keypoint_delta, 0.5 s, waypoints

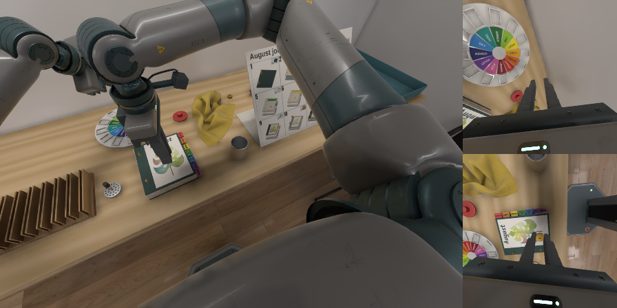R -171 382 271, 1 100 0, 24 0 -97, 20. L -348 343 543, 17 73 67, -19 -64 75, 22. Base. Head -27 54. Camera 504, 0 81 58, 100 0 0

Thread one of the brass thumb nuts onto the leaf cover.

R412537457499499480496499521 L499500499 B500500500
